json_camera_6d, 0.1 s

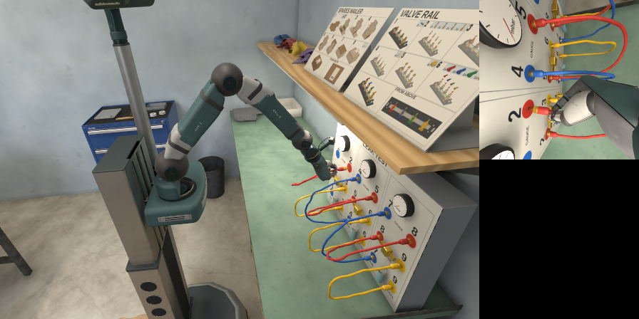R 392 46 1074, 72 2 69, 3 100 -7, 0, tips 16 35 125, 16 53 126, 6 45 63. Base. Camera 909, -6 -85 -52
{"arm": {"position": [0.392, 0.046, 1.074], "rotation": [0.689, -0.070, -0.722, 0.031, 0.997, -0.067], "gripper": 0.000, "thumb": [0.016, 0.035, 0.125], "index": [0.016, 0.053, 0.126], "middle": [0.006, 0.045, 0.063]}, "base": [0.000, 0.000, 0.000]}

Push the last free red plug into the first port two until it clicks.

{"arm": {"position": [0.397, 0.043, 1.072], "rotation": [0.688, -0.070, -0.722, 0.032, 0.997, -0.066], "gripper": 0.000, "thumb": [0.017, 0.057, 0.117], "index": [0.020, 0.032, 0.117], "middle": [0.006, 0.045, 0.063]}, "base": [0.000, 0.000, 0.000]}
